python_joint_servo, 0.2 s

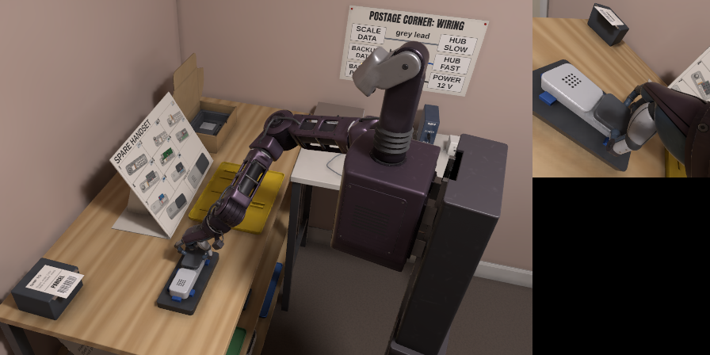R joints 75 18 -116 97 27 -58 97, 491 30 51, 0 3 -100, 98 21 1, 28, tips 13 12 91, 13 68 92, 5 38 53, -9 35 47, -18 35 43. Torso joints 714. Base. Camera -39 758 1003, 33 -73 -60, -90 -43 4
arm.servo_j([1.314, 0.316, -2.021, 1.693, 0.475, -1.018, 1.699])
arm.gripper.move(0.028)
arm.move_thumb(0.013, 0.012, 0.091)
arm.move_index(0.013, 0.068, 0.092)
arm.move_middle(0.005, 0.038, 0.053)
arm.move_ring(-0.009, 0.035, 0.047)
arm.move_little(-0.018, 0.035, 0.043)
torso.move(0.714)
base.move(0.000, 0.000, 0.000)

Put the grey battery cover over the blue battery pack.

arm.servo_j([1.297, 0.307, -2.024, 1.672, 0.464, -1.016, 1.698])
arm.gripper.move(0.013)
arm.move_thumb(0.014, 0.021, 0.089)
arm.move_index(0.015, 0.057, 0.089)
